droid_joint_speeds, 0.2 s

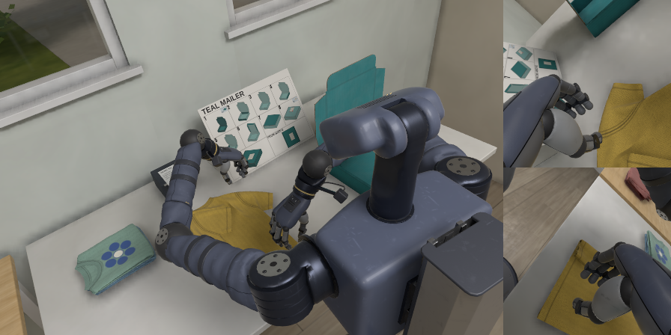R joints 86 22 -87 129 82 -57 11, 285 74 119, 0 0 -100, -13 99 1, 30, tips 15 24 124, 21 69 125, 4 70 125, -13 70 121, -28 72 110. L joints 72 27 -56 72 92 -81 -45, 610 92 122, 1 1 -100, -12 99 0, 36, tips 15 -21 124, 21 -72 125, 4 -73 126, -13 -73 122, -28 -75 109. Torso joints 615. Base. Camera -267 367 902, 72 -28 -63, -46 -88 -14

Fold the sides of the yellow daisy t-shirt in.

[-0.22, 0.19, -0.19, 0.06, -0.26, 0.11, -0.14, 0.68, 0.000, 0.000, 0.000, 0.000, 0.000, 0.000, 0.000, 0.000, 0.000, 0.000, 0.000, 0.000, 0.000, 0.000, 0.000, -0.19, -0.19, -0.12, 0.20, -0.23, 0.26, 0.27, 0.63, 0.000, 0.000, 0.000, 0.000, 0.000, 0.000, 0.000, 0.000, 0.000, 0.000, 0.000, 0.000, 0.000, 0.000, 0.000, 0.000, 0.000, 0.000, 0.00]
